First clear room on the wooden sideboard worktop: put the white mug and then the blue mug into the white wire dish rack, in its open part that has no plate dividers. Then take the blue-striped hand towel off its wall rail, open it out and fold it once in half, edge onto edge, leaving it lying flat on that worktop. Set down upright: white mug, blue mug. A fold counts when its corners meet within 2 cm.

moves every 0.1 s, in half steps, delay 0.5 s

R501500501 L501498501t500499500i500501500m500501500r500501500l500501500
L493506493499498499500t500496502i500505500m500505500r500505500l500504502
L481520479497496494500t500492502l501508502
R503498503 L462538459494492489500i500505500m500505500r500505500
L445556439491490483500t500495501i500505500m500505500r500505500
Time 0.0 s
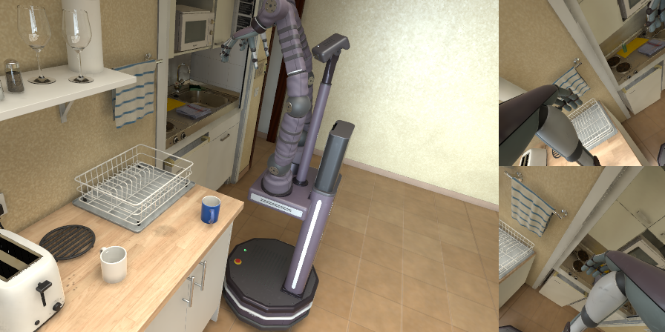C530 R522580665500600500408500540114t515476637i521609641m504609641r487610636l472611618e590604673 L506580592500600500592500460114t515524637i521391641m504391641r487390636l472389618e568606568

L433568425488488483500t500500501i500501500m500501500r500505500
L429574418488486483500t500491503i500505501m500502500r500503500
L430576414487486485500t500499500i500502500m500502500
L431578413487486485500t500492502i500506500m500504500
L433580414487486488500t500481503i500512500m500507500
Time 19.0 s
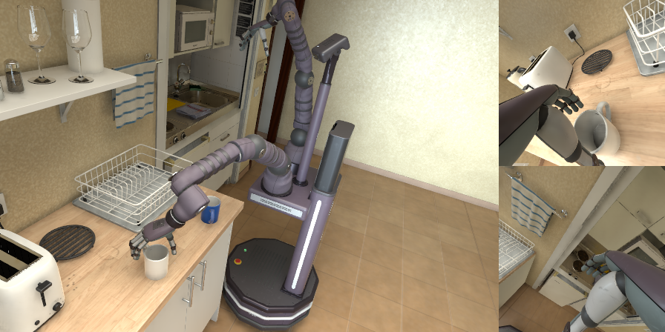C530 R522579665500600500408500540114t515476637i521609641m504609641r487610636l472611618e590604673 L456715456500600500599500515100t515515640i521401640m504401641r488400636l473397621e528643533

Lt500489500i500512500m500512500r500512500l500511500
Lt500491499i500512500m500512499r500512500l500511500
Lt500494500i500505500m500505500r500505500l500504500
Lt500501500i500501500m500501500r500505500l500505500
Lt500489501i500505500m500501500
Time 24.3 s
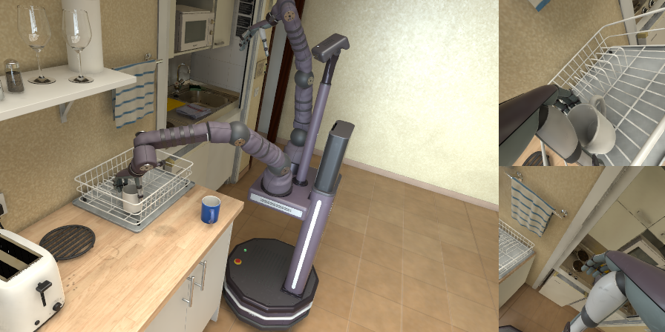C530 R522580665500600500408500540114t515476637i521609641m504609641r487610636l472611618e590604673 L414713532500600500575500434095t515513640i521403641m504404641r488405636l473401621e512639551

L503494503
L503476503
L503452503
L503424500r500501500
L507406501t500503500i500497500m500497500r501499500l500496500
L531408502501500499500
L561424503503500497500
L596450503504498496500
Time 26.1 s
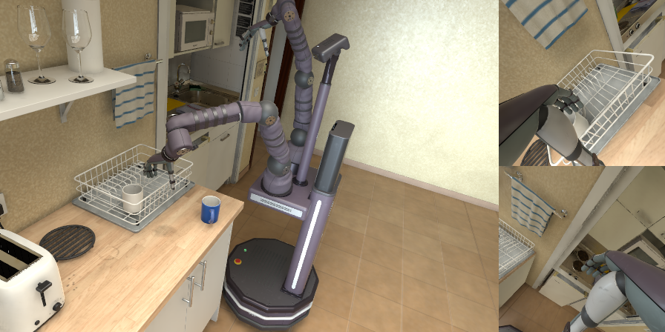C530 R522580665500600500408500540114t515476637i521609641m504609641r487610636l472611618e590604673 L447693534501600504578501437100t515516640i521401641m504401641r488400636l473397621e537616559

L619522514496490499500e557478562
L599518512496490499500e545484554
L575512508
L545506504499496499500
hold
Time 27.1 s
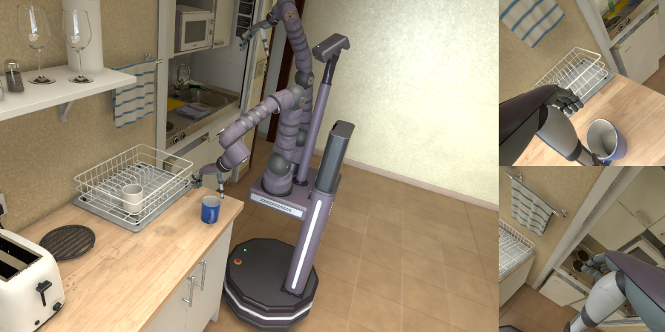C530 R522580665500600500408500540114t515476637i521609641m504609641r487610636l472611618e590604673 L493701539499600500585501447100t515516640i521401641m504401641r488400636l473397621e565603581

L507572501
L508582500
L510580501
L507566501
L504542501
hold
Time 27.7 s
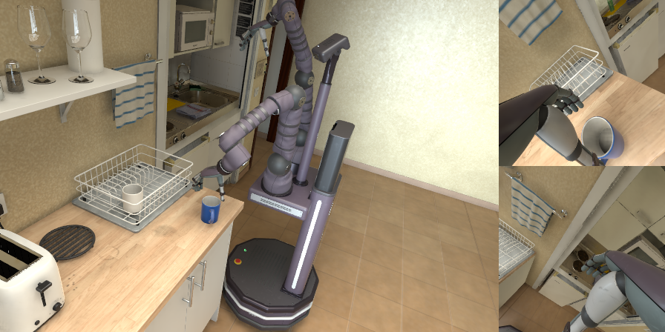C530 R522580665500600500408500540114t515476637i521609641m504609641r487610636l472611618e590604673 L493705539500600500585500448100t515516640i521401641m504401641r488400636l473397621e564603581

hold
Lt500495500i500506500m500506500r500506500l500505500
Lt500489500i500512500m500512500r500512500l500511500
Lt500490499i500512500m500512500r500512500l500511499
Lt500492499i500512500m500512500r500512500l500510499
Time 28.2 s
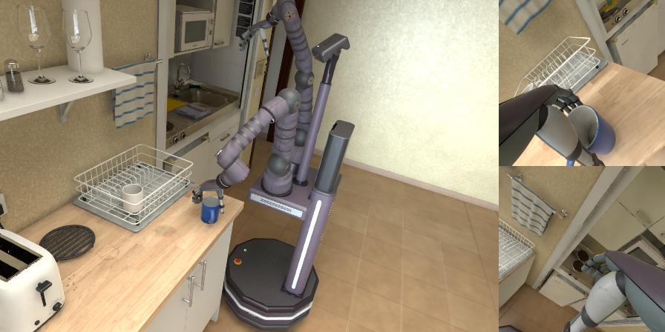C530 R522580665500600500408500540114t515476637i521609641m504609641r487610636l472611618e590604673 L494720538500600500585500447100t515516640i521401641m504401641r488400636l473397621e559605573

Lt500491500i500505500m500505500r500505500l500504500
Lt500499500i500500499m501500500r500505500l500506500
Lt500490501i500504500m500502500
Lt501480500i499511499m500505499
Lt501472499i499515498m500508498
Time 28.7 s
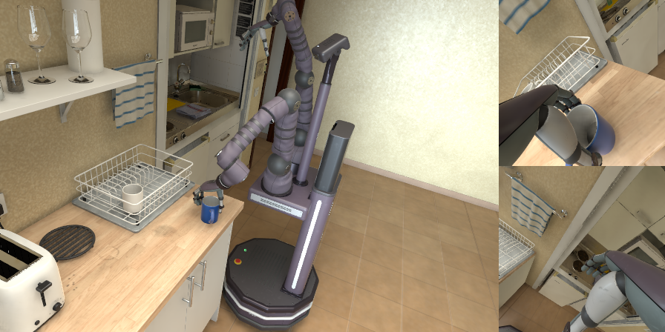C530 R522580665500600500408500540114t515476637i521609641m504609641r487610636l472611618e590604673 L494720539500600500585500447076t515505640i521413641m504413641r488413636l473409621e558605573

Li499515498m500508498
Lt501473499i500517498m500510498r500502500l500502500
hold
hold
hold
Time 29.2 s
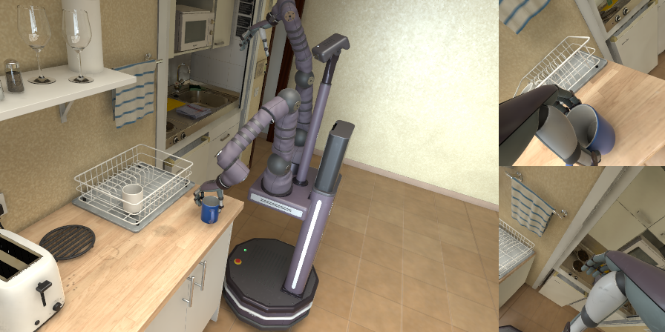C530 R522580665500600500408500540114t515476637i521609641m504609641r487610636l472611618e590604673 L494720538500600500585500447071t515501640i521415641m504415641r488419636l473417620e558605573

hold
L503500500
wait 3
Ri499500500m500492500r500498500
Ri497500500m500463493r500475500l499490505
Ri495500500m501438470r501441483l499455506
Ri495500500m502444450r503432452l503425481
Rm502468452r504456440l506438447
Ri499500500r502484462l505473444
Rm501497489l503498471
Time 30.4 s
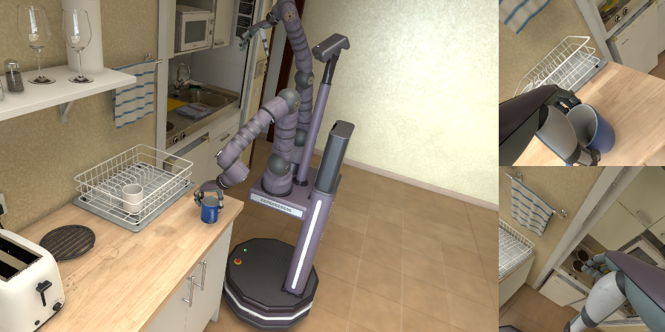C530 R522580665500600500408500540114t515476637i521609641m504607641r487610636l472611618e590604673 L494720538500600500585500447071t515500640i522415641m503415641r488421636l473418620e558605573

Rr500500493l502500492
R500500503t500505502i500494500l501501495 L501496501
R486510500503494500500t500511502i500488500 L500478503
R469522498507486501500t500511502i500488500 L496452504
R445536497513476501500t500513500i500488500 L483420509
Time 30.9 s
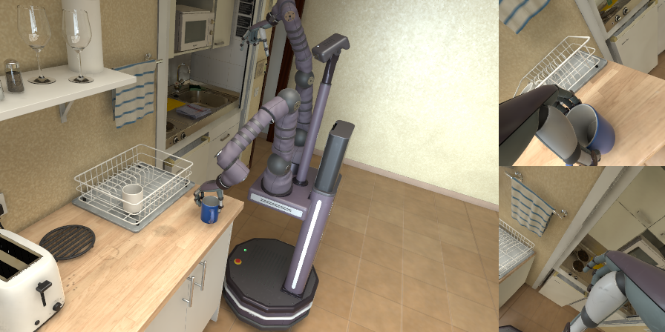C530 R522580665500600500408500540082t515475637i515609641m506535583r491532577l476530574e590604673 L494720538500600500585500447071t515500640i522415641m503415641r488421636l473418620e558605573

R428548498517468502500t500512500i500488500 L468396516500502500500e527488542
R414558495520462502500t500511500i500488500 L446390525500504500500e516492535
R408564493521458504500t500512500i500488500 L429394534500506500500
R405566495520458505500t500511500i500488500 L416402539500506500500
R407568497519458507500t500510500i500488500 L411408542500508500500
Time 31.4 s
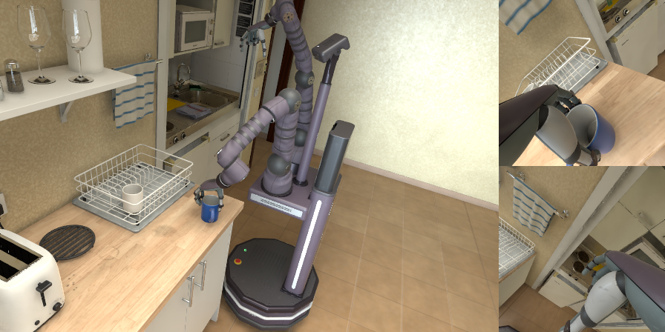C530 R519581665500600502407499537066t515486640i515598641m507535580r491532570l478532563e591604674 L494718538500600500585500447071t515501640i522415641m503415641r488421636l473418620e560605574

R407570500517458508500t500507500i500489500 L405418545500508500500
R407572500517458508500t500505500i500495500 L399430548500508500500
R408574501516458509500t500504500i500497500 L392450550499508501500
R408576504516458512500t500495500i500498500 L384470553500508503500
R412576505515458514500t500503499i501489497m500500498r500500499l500500499 L381486555500510503500
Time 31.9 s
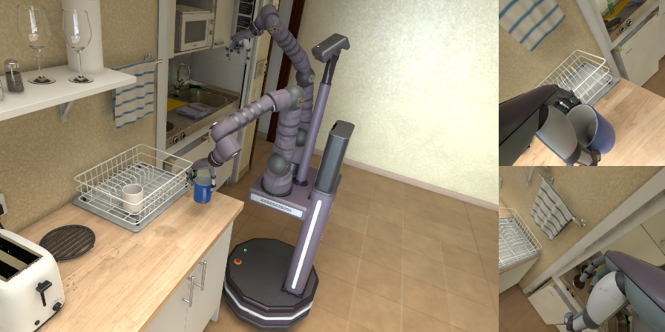C530 R501593664497599516401495510037t515505640i515578641m507535580r491532570l478532563e592603680 L482696544500600500583500445071t515501640i522415641m503415641r488421636l473418620e563603581

R417576506513458518500t500502500i500499500m499500500r500499500l499500500 L381494555501510501500
R422574506512460519500i500503501m500500501l500500501 L381498555500510503500
R427572508511460524500t500503500r500500501l500500501 L384506553500508503500
R434570506511462527500 L406530544499506501500
R441566504509464528500 L434560531499504501500
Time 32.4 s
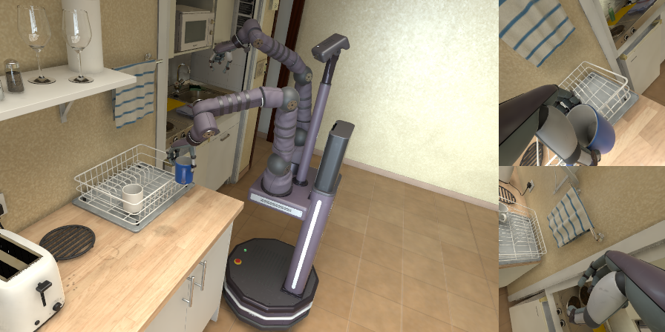C530 R480609665485595526403491478024t515512640i515568641m507535580r491532570l478532563e589603684 L460683553501600500580499440071t515501640i522415641m503415641r488421636l473418620e556605575

R448562503509466531500 L467586518
R452556501509466531500 L487598507500502503500
R456554500509468534500 L499598501e477524475
R460550498509468534500 L503590500t500474498i498517498m501510498
R466548495509468534500 L506568500
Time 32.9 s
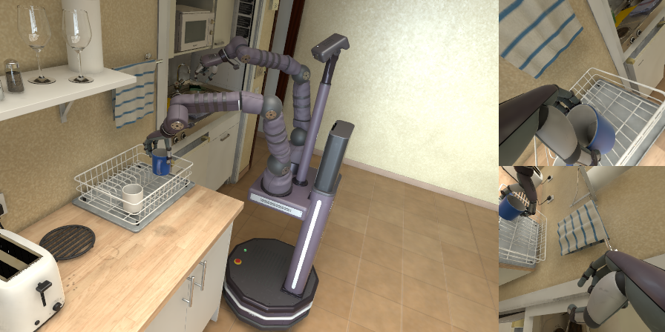C530 R461625666464589528416482449020t515516640i515567641m507535580r491532570l478532563e588604689 L434685565501600500576500435071t515501640i522415641m503415641r488421636l473418620e539613564

R466542495509470534500 L506546500
R469540495508470535500 L503528503
R469538492508470535500 L504522501t500480500i499513499m501508499
R470538491508470535500 L503512500t500493500i500504500m500503500
R471536489508472535500 L503504500t500501500i500499500m500499500r500499500l500499500
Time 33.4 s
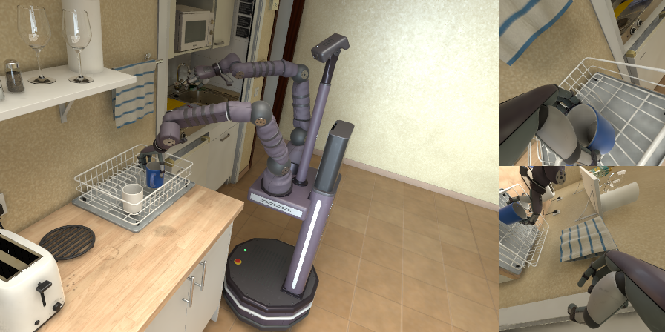C530 R448637665438576522437469429019t515517639i515567641m507535580r491532571l478532563e587604694 L429705567500600500575500434071t515501640i521415641m504415641r488421636l473418620e531618560

R473534488509472537500 Lt500503500i500497500m500497500r500496500l500496500
R471532487509470537500e446528537 Lt500505500i500495500m500495500r500494500l500494500
R473532485511470535500e440532534 Lt500513499i500488499m500488499r500484500l500484500
R471532487509470534500 Lt500509500i500492500m500491500r500486500
R473530485509472534500 Li500497500m500496500
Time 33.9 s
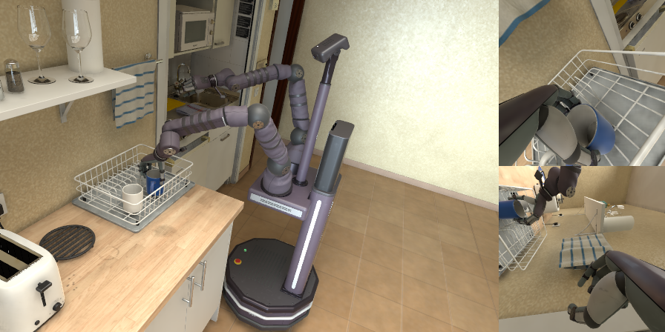C530 R439645663418556511464463415019t515517639i515567641m507535580r491532571l478532563e581607702 L429713567500600500575500434072t515501640i521414641m504415641r488421636l473418620e529620558

R470530485509472537500 L504494501l500498500
R470528485509472537500 L503476503t500499500
R470528485509472537500 L503454503
R470526485511472535500 L501424501
R470526485511472535500 L507408498500498500500t500495500i500506500m500506500r500505500l500506500
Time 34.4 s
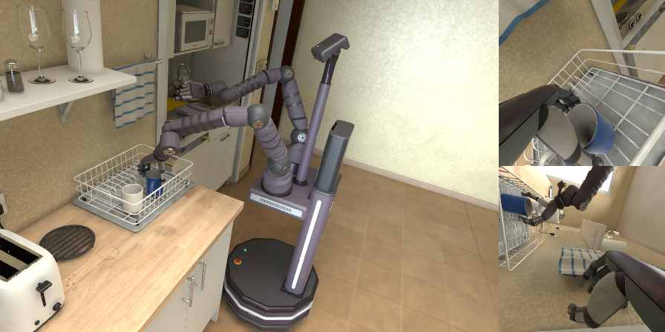C530 R431652659405532495493464407019t515517639i515567641m507535580r491532571l478532563e570613710 L429713567500600500575500434095t515513640i521403640m504403641r488405636l473403621e529620558

R470524485511472535500 L520408491500488503500t500489500i500512500m500512500r500511500l500512500
R471524484509474534500 L533420482499476507500t500489500i500512500m500512500r500511500l500511500
R477518486508478530500 L545442473496466510500t500491500i500512500m500512500r500512500l500511500
R484514488506482522500 L552460469495460511500t500493500i500501500m500502500r500507500l500505500
R491508495 L556472467496458513500t500492500i500503500m500501499r500506500l500505500
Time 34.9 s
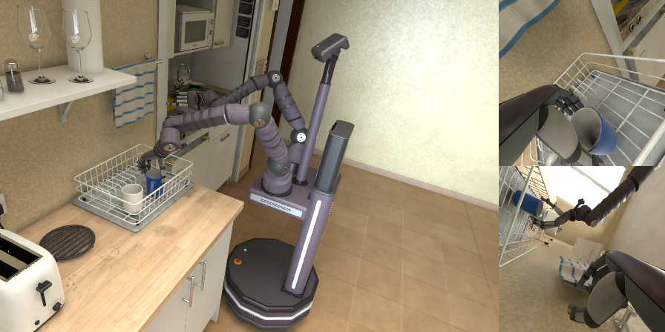C530 R424657654403508476521473406019t515517639i515567641m507535580r491532571l478532563e556623713 L429707567500600500575500434094t515513640i521404641m504403641r488403636l473401621e531619559

L557476466496458513500t500499500i500505500m500505500r500504500l500504500
L557476466496458513500t500499500i500505500m500505500
L556474467496458513500t500499500i500504500m500505500
L556474467496458513500t500497500
L556476467496458513500t500496499i500504499
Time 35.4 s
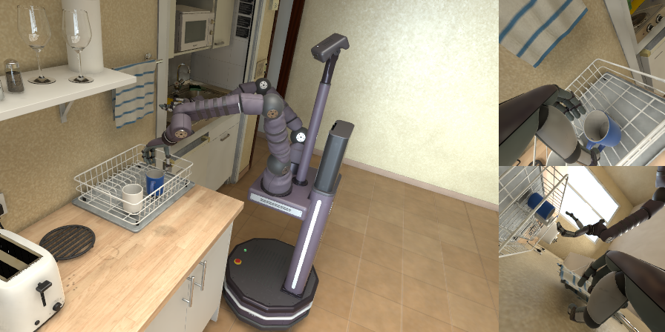C530 R418661650410489459542487410019t515517639i515567641m507535580r491532571l478532563e543635714 L435692563495600498585503448064t515498640i521419641m504419641r488419636l473417621e544610567

L554476469495458511500t501486499i500508499m500504499
L554476469495458511500t500499500i500499500m501500500
L553476470495458511500m500499500
L552478472495460511500
L543482475496466510500t500503500
